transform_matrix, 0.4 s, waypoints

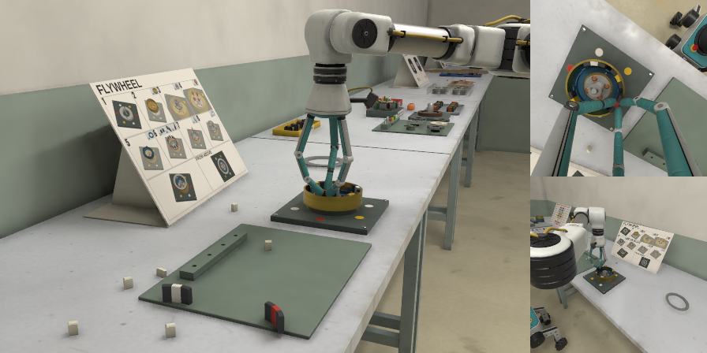R 510 -358 58, 1 0 -100, -4 100 0, 7, tips 0 -12 199, 8 4 199, -8 4 198. Base. Camera 207 598 356, 39 -88 -26, -91 -41 0
matrix: -0.999 -0.045 0.012 0.510 -0.045 0.999 -0.004 -0.358 -0.011 -0.005 -1.000 0.058; gripper: 0.007; thumb: 0.000 -0.012 0.199; index: 0.008 0.004 0.199; middle: -0.008 0.004 0.198
base: 0.000 0.000 0.000

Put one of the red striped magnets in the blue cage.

gripper: 0.013; thumb: 0.000 -0.014 0.199; index: 0.010 0.006 0.198; middle: -0.012 0.006 0.198
